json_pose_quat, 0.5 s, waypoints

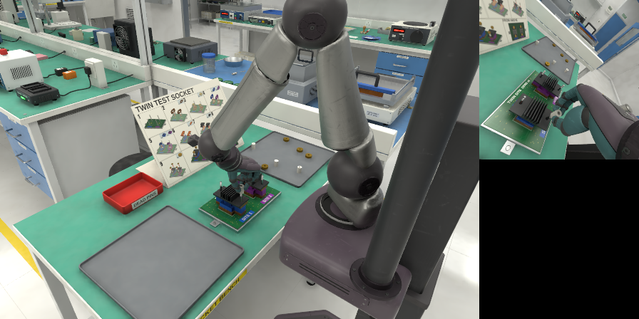R 359 18 119, 1 -5 -100, 0 -100 5, 7, tips 15 37 124, 23 59 125, 6 58 125, -10 43 56, -22 42 51. Base. Camera -96 616 680, 52 -67 -53, -79 -62 1
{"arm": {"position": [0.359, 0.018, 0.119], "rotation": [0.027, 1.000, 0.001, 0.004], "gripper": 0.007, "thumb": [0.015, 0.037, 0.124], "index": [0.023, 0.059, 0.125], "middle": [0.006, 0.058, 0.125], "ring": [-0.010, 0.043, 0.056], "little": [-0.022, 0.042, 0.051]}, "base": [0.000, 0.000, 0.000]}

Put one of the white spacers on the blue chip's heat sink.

{"arm": {"position": [0.360, 0.018, 0.105], "gripper": 0.000, "thumb": [0.017, 0.049, 0.120], "index": [0.022, 0.052, 0.123], "middle": [0.006, 0.053, 0.123], "little": [-0.021, 0.041, 0.051]}}
